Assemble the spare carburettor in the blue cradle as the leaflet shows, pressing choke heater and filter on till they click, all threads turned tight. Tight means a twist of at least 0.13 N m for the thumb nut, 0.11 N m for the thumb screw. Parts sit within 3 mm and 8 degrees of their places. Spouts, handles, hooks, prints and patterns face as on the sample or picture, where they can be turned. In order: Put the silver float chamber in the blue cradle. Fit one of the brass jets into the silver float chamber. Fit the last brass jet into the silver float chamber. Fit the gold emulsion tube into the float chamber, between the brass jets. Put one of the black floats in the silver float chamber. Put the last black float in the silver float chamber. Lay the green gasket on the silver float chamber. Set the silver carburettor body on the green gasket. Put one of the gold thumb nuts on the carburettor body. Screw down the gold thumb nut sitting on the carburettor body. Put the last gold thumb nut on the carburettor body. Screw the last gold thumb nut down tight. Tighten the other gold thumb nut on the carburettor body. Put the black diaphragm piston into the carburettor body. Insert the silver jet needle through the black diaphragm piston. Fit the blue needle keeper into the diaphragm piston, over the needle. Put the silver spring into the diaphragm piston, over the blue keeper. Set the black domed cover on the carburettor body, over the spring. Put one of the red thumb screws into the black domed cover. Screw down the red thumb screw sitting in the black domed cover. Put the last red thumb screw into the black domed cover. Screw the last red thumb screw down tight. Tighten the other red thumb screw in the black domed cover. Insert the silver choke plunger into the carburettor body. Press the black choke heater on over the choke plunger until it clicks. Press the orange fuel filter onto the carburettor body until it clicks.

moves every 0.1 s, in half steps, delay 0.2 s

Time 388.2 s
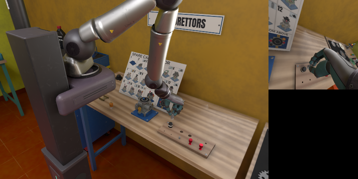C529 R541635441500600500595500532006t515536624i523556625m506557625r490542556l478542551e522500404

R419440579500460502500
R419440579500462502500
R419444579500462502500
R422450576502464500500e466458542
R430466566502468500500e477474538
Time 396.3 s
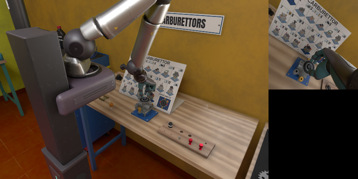C529 R511629471494600503566502575024t514527624i524566625m506567625r490540566l479539560e522496419

hold
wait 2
Rt500496501i499506502m500496498
Rt500484502i497519503m499484486
Rt501471501i497531501m499479470
Rt501467498i495531497m501483459
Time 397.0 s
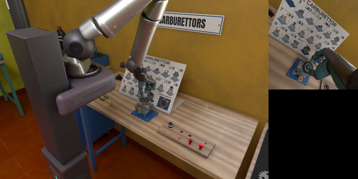C529 R511627471494600503566502575027t514525625i523570627m506564623r490540566l479539560e521495419

Rt501476496i494520495m501493469
Rt500488497i495508497m501500483
Rm500500493
Rm500500496
R496498501t500506501i500494501
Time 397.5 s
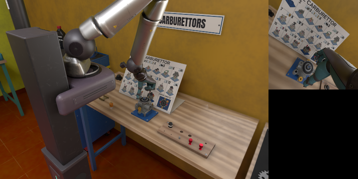C529 R511627471494600503566502575070t515488623i516603625m506544577r490540566l479539560e521495419

R488492513t500511501i500488501
R476486530t500515501i500489500
R455488559t500513500i500494499e489494574
R438494583500500498500t500512500i500492499e488506607
R426502602t500513500i500489500e483516631
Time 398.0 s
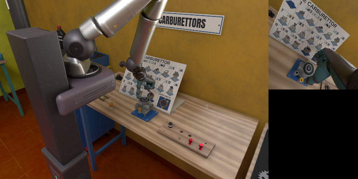C529 R509626474494600503566502575051t515501624i515590626m506543574r490540566l479539560e520494425

R421506607t500506500i500489500e474522637
R417508610500500498500t500504500i500495500e466524634
R417508608t500502500i500497500e458526626
R417508608500500498500t500503500e450526617
R419510610500500498500t500502500i500496500e446528608
